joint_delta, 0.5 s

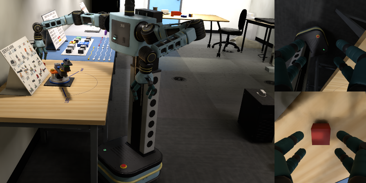R joints 89 83 -104 68 -84 76 -120, 410 -607 89, 0 1 -100, 25 -97 -1, 56, tips 18 -36 131, 19 36 131, -19 36 131, -19 -37 131. L joints 52 114 -69 122 -74 73 -14, 283 439 135, -6 -16 -98, 94 -35 0, 54, tips 19 35 131, 19 -35 131, -19 -35 131, -19 35 131. Torso joints 701. Base. Camera 1132 1425 674, -59 -72 -37, -78 62 6

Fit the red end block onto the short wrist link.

R480497492496506469501501t500499500i500500500m500500500r500500500 Lt500499500i500500500m500500500r500500500 B500500500
